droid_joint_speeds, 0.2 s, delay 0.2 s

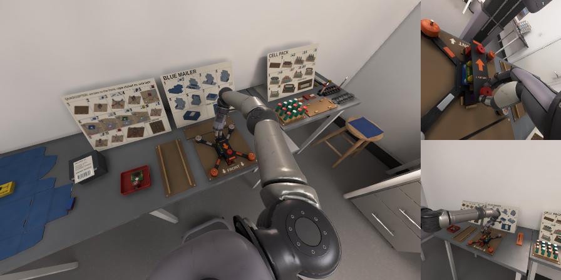R joints 88 30 53 36 146 96 40, 518 -245 71, -1 0 -100, -73 68 1, 17, tips 13 24 104, 20 53 105, 5 55 105, -8 36 47. Torso joints 812. Base. Head -22 55. Camera 118 -30 664, 53 -21 -82, -38 -93 0

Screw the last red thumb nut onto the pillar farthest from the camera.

[0.00, 0.00, 0.00, 0.00, 0.00, 0.00, 0.00, 0.68, 0.003, -0.016, 0.001, 0.001, 0.016, 0.001, 0.000, 0.015, 0.001, 0.000, 0.000, 0.000, 0.000, 0.000, 0.000, 0.00, 0.00, 0.00]
